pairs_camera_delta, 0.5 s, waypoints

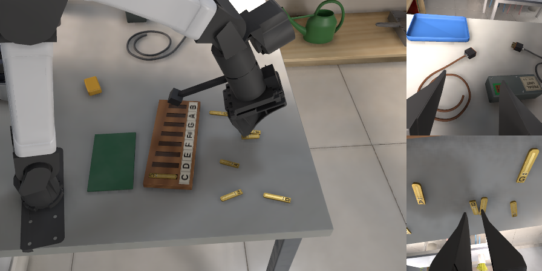R 76 -15 757, 40 57 71, -6 -76 65, 20. L -216 -489 1046, 91 35 23, -16 79 -59, 75. Camera 603, -1 -64 -77

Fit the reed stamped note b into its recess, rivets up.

R: position x=+2 y=+5 z=+9 rotation rx=+0.3 ry=+0.2 rz=+0.6 grip=-6
